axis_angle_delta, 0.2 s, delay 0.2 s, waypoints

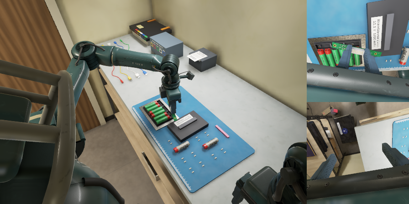R 362 -205 239, 0 0 -100, 0 100 0, 110. L 482 279 71, 0 0 -100, -31 -95 0, 29. Base. Camera 190 -206 634, 29 68 -68, 87 -48 -10

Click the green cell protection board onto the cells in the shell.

right position: 0.0 0.0 0.0
left position: 0.1 5.9 -1.9; rotation: 0.02 0.00 1.00 16.8; gripper: 1.8
base: 0.0 0.0 0.0
